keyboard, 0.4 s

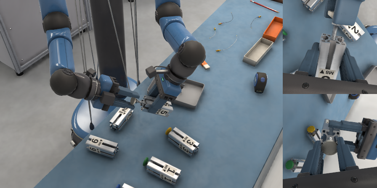R -30 705 637, 85 50 15, 41 -82 40, 29. L 32 735 647, -49 87 -8, -16 0 99, 40. Camera 870, 0 73 69, 100 0 0

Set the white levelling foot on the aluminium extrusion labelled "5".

R> i40 e24 j7 x29 L> x40
